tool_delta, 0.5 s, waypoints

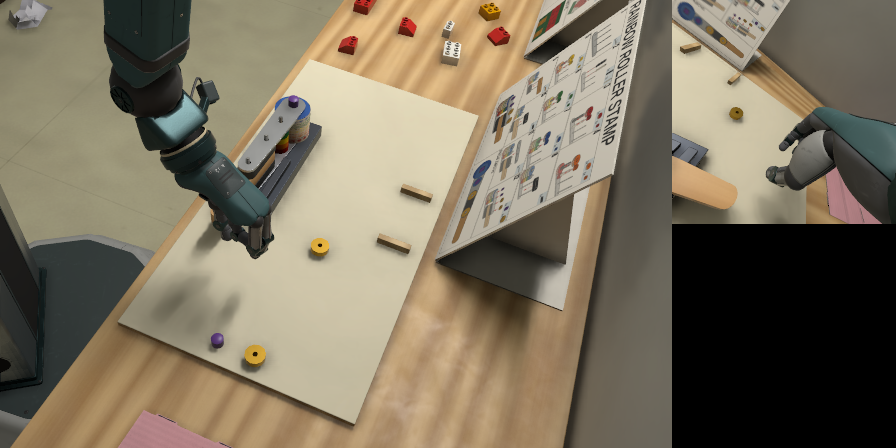R -58 676 508, 0 100 0, 83 0 -56, 17, tips 15 24 124, 15 69 125, 7 44 74. Base. Camera 763, 7 78 63, 100 -10 0

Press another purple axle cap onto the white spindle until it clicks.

R394541529499499525499t500500500i500500500m500500500 B500500500
